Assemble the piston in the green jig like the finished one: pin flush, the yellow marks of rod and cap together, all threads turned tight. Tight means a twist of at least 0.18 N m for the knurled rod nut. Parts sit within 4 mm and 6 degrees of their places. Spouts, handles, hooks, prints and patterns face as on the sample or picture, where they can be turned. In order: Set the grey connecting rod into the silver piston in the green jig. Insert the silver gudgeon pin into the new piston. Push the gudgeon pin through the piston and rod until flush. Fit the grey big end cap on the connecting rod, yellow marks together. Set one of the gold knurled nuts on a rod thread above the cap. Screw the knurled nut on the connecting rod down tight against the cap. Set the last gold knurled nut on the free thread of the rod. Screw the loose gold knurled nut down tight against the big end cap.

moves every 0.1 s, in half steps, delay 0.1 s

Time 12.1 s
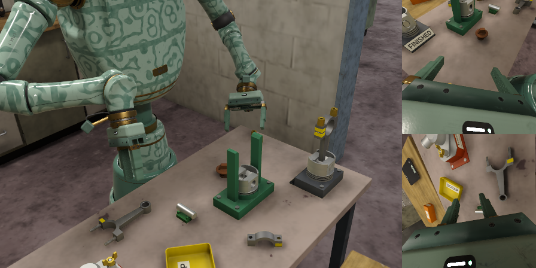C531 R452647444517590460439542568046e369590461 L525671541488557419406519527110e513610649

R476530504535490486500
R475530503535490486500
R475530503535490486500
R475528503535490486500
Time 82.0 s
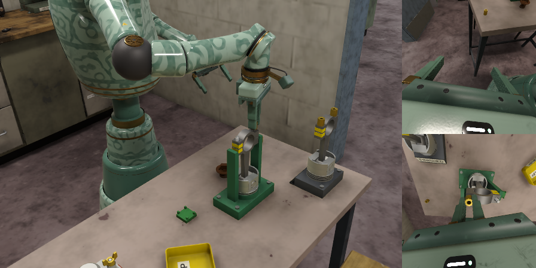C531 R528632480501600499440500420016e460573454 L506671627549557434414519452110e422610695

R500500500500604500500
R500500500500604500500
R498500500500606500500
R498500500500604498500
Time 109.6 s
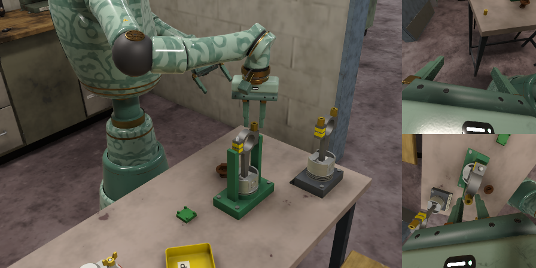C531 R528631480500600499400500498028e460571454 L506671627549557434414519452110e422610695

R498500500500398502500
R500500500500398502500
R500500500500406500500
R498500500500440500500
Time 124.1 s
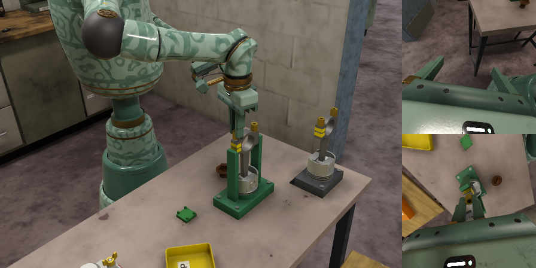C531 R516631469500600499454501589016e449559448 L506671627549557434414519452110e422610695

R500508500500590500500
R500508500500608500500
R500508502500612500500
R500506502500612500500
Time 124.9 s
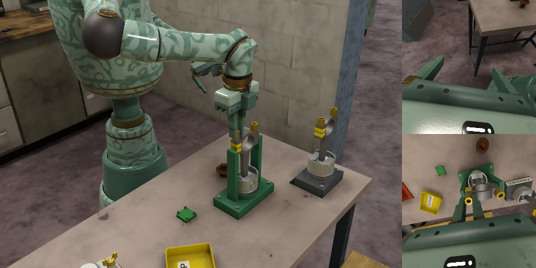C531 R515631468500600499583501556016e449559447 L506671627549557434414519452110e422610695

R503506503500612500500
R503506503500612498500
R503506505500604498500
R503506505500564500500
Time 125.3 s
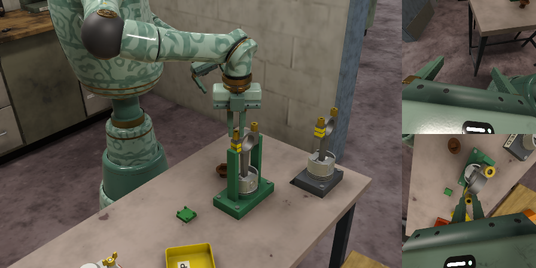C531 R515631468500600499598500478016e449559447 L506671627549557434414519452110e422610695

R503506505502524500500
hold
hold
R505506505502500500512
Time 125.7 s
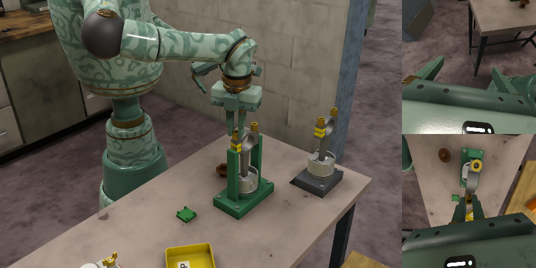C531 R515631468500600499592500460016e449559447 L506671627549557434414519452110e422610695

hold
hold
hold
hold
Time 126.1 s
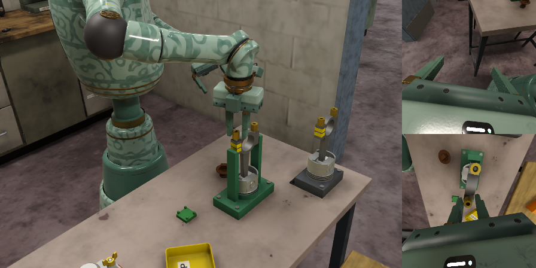C531 R516632469500600499592500460028e449559448 L507671627549557434414519452110e422610695

hold
R500500498500494500500
R500500498500456500500
R498498500500414500500
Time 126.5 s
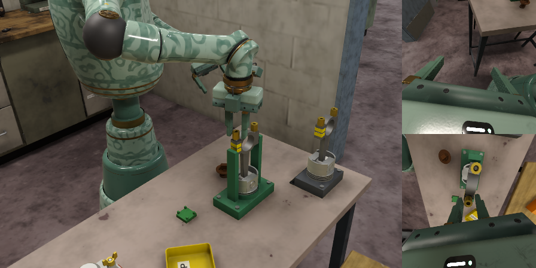C531 R516632468500600499592500461028e449559448 L506671627549557434414519452110e422610695

R498498500500392500500
R500500500500388502500
R500500500500390502500
R500500500502392502500
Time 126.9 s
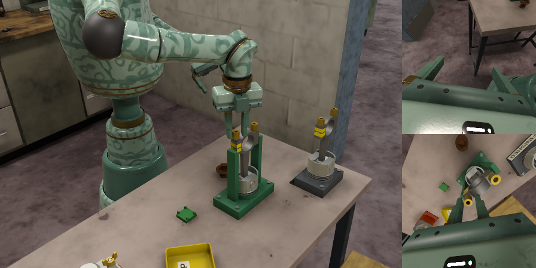C531 R516632468500600499591501542028e449559448 L506671627549557434414519452110e422610695

R500500500502390500500
R498500500502388500500
R498498500500390502500
R500498500500390502500
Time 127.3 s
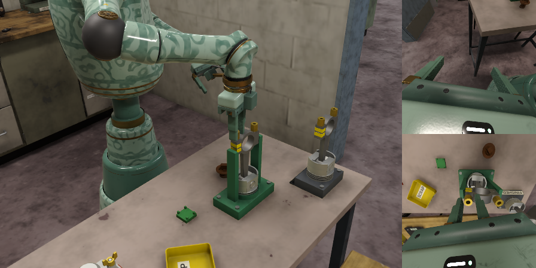C531 R516632468500600500532500595028e449559448 L506671627549557434414519452110e422610695

R500500500500390500500
R500500500500390500500
R500500500500390502500
R500500500500390502500
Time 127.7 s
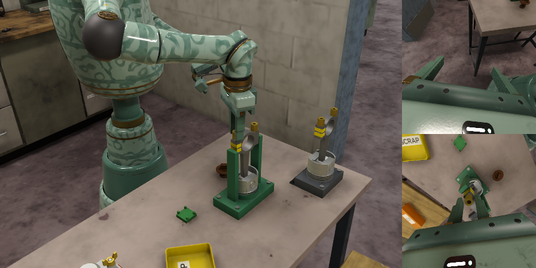C531 R516632468500600499452501588028e449560448 L506671627549557434414519452110e422610695

R500500500502390500500
R498498500502390500500
R498498500500390500500
R500500500500388500500e502496500
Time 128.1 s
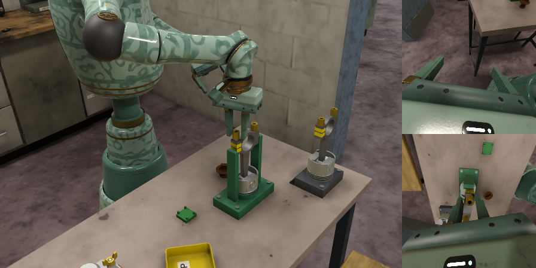C531 R516632468500600499403500525028e448560448 L506671627549557434414519452110e422610695

R500500500500388502500
R500498500500390502500
R500500500500390500500
R500500500502390500500
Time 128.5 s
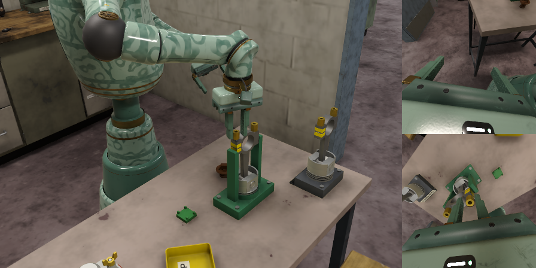C531 R516632468500600499411499454028e449560448 L507671627549557434414519452110e422610695

R498498500502390502500
R500498500500390502500
R500500500500390500500
R500500500502392500500
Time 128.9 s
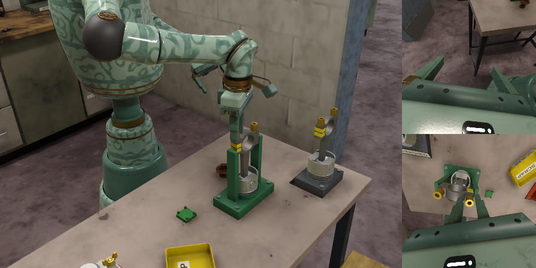C531 R516632468500600499483499401028e449560448 L506671627549557434414519452110e422610695

R498500500502390500500
R500500500500396500500
R500498500500436500500
R500500500500476502500
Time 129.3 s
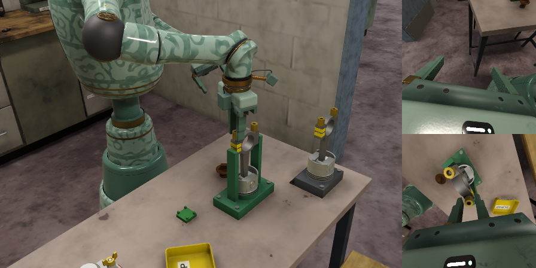C531 R516632468500600499550499414028e448560448 L506671627549557434414519452110e422610695

hold
hold
R496498501500502500473
R494498499500508498500
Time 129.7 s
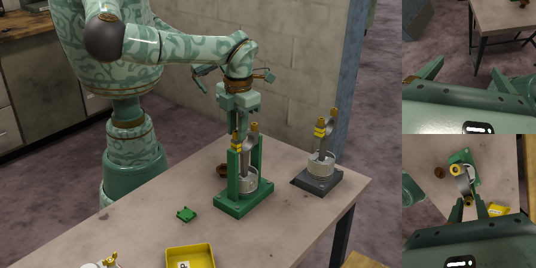C531 R516632468500600499559500419028e449560448 L506671627549557434414519452110e422610695

R496500499500546498500
R498500498500588500500
R498500498500606500500
R498500500498608500500
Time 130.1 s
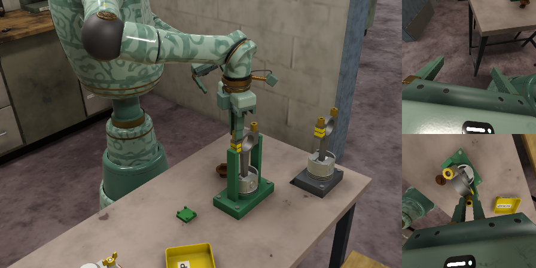C531 R515632468500600499520499402017e448560447 L507671627549557434414519452110e422610695

R498500500498610500500
R498500500500610500500
R498500498500610500500
R498500500498612500500
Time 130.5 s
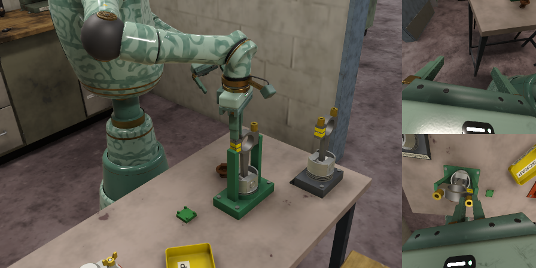C531 R515632468500600500442500419017e448559447 L506671627549557434414519452110e422610695

R498500500498612500500
R498500500498610500500
R498500500498610500500
R500500500500610500500
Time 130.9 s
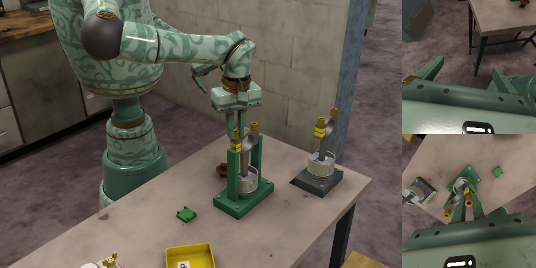C531 R515632468500600499401500487017e448559447 L506671627549557434414519452110e422610695

R500500500500610500500
R500500500498612500500
R500500500498612500500
R500500500498610500500
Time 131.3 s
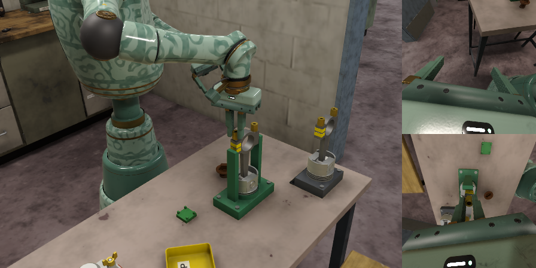C531 R515632468500600499424501565017e448559447 L506671627549557434414519452110e422610695

R500500500498608500500
R500500500500610500500
R500500500500610500500
R500500500498610500500
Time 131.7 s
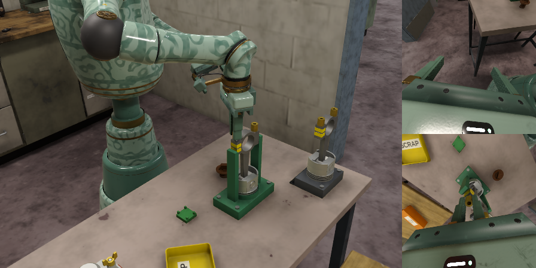C531 R515632468500600499495501600017e448559447 L506671627549557434414519452110e422610695

R500500500498612498500
R500500500498610498500
R500500500500608500500
R500500498500610500500
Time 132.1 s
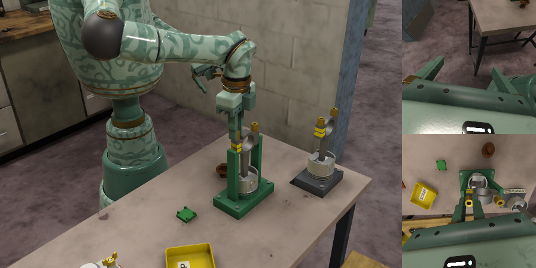C531 R515632468500600499570501571017e448559448 L506671627549557434414519452110e422610695

R498500498498610498500
R498500500498610498500
R498500498498610500500
R500500498500604500500
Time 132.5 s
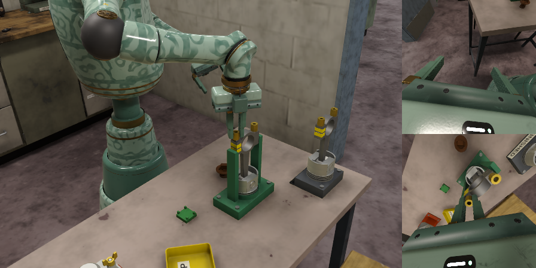C531 R515632469500600499600500508017e448559447 L507671627549557434414519452110e422610695

R498500498500566500500
hold
hold
hold
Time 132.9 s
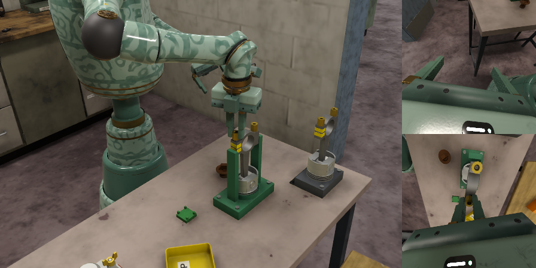C531 R515632468500600499591499459017e448559447 L507671627549557434414519452110e422610695

R498498498500500500511
hold
hold
hold
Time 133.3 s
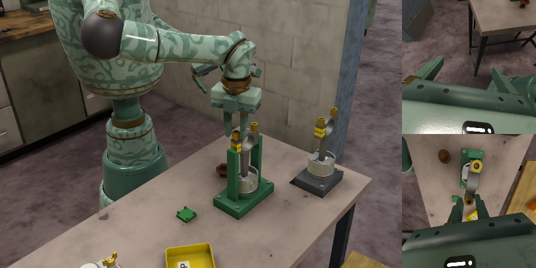C531 R515632468500600499591499459028e448559447 L506671627549557434414519452110e422610695

hold
hold
R500498500500474500500
R500498500500432502500
R498498500500402502500e506494501
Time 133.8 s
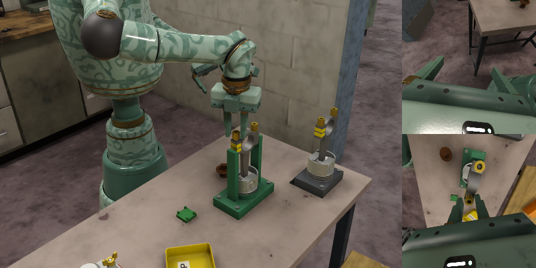C531 R515632468500600499596500472028e448559447 L506671627549557434414519452110e422610695

R500500500500390500500
R500498500500390500500
R498500500500390502500
R500500500502390502500
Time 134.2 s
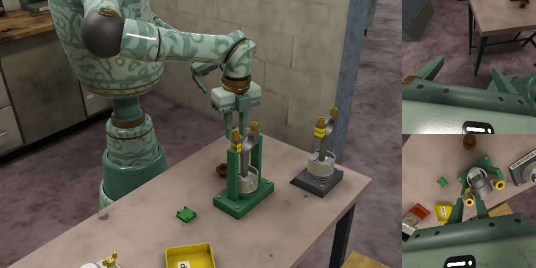C531 R515632468500600499587501550028e448558447 L506671627549557434414519452110e422610695

R500500500502388502500
R500500500500388500500
R498500500500390500500
R498498500500390502500
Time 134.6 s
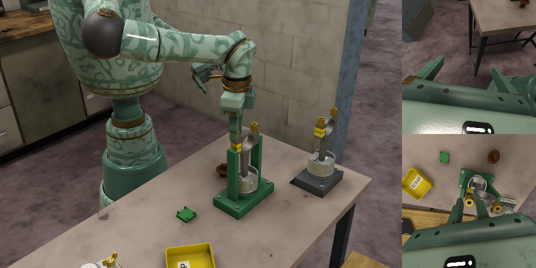C531 R515632468500600499522501598028e448558447 L506671627549557434414519452110e422610695

R500498500500390502500
R500500500502390500500
R500500500502390500500
R500498500500390502500
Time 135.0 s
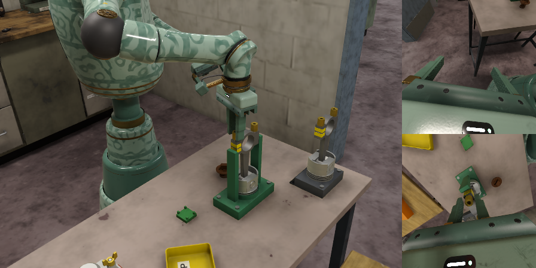C531 R515632468500600499443501582028e448559447 L507671627549557434414519452110e422610695

R500498500500390502500
R500500500500390500500
R500500500500390500500
R498500500500390500500
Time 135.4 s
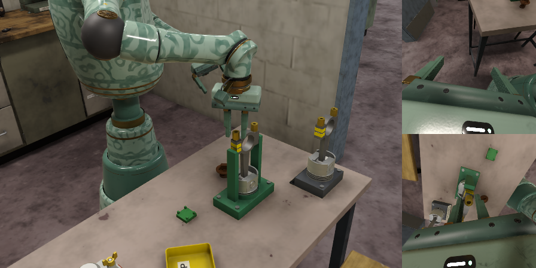C531 R515632468500600499400500505028e448559447 L506671627549557434414519452110e422610695

R498500500502390502500
R500498500502390502500
R500498500500392500500
R500500500500390500500
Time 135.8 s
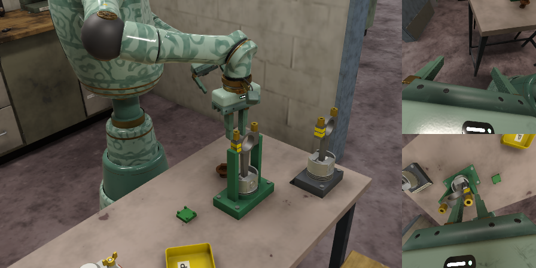C531 R515632468500600499422499438028e448559447 L506671627549557434414519452110e422610695

R500500500502390500500
R500500500502390502500
R500498500500390500500
R498500500500390500500
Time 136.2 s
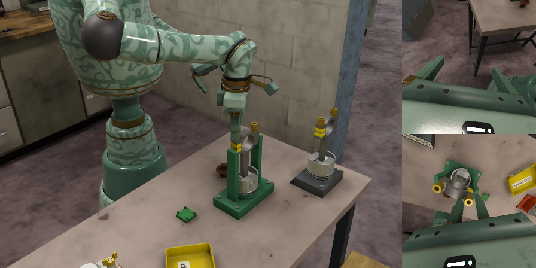C531 R515632468500600499502499400028e448560448 L506671627549557434414519452110e422610695

R498500500500390500500
R500498500500414502500
R500498500500458502500
hold
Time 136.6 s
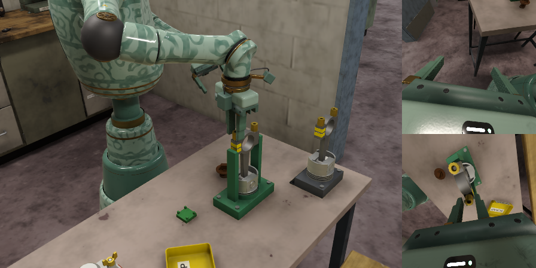C531 R515632468500600499558499419028e448560448 L506671627549557434414519452110e422610695

hold
R500500500500500500473
hold
hold
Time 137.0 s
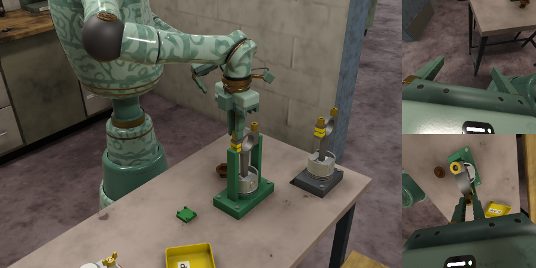C531 R515632468499600499559499419016e448560448 L506671627549557434414519452110e422610695

hold
R500500500500508498500
R500500500500546498500
R500500500500588498500
R500500500500606498500
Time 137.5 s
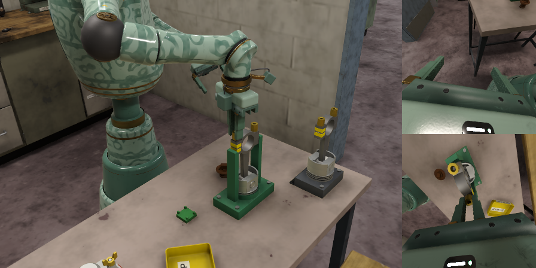C531 R515632468500600499538499408016e448560448 L506671627549557434414519452110e422610695

R500500500500608498500
R500500500498608498500
R500500500498612498500
R500500500498612498500
